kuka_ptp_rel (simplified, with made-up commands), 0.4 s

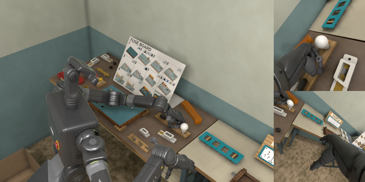R joints 95 103 -75 130 82 -68 30, 362 -409 172, 0 0 -100, 100 1 0, 96, tips 15 -12 123, 21 106 124, 4 106 125, -13 107 122, -28 104 102. L joints 65 4 -58 73 28 -75 40, 611 -44 11, 0 -1 -100, -97 25 0, 12, tips 17 -27 106, 18 -65 108, 6 -43 74, -10 -40 66, -21 -39 60. Torso joints 226. Base. Camera -190 -1042 1272, 37 69 -62, 89 -46 1

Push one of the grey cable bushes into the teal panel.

L: GRIP(9.5)
L: SET_thumb({thumb_x 0.5, thumb_y -0.8, thumb_z -0.8})
L: SET_index({index_x 0.0, index_y 2.0, index_z -1.0})
